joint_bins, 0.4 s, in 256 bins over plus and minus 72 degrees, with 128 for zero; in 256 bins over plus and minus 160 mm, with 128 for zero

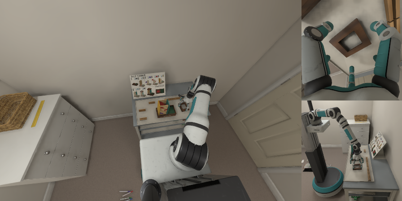R joints 31 75 71 0 34 53, 584 -319 70, 0 0 -100, 11 -99 0, 139, tips 0 -78 146, 74 -24 146, 46 62 146, -45 63 146, -74 -24 147. Torso joints 914. Base. Camera 15 174 1050, 57 -9 -82, -15 -99 0

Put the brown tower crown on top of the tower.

128 134 122 128 127 128 224 128 128 128 128 128 128 128 128 128 128 128 128 128 128 128 128 128 128 128
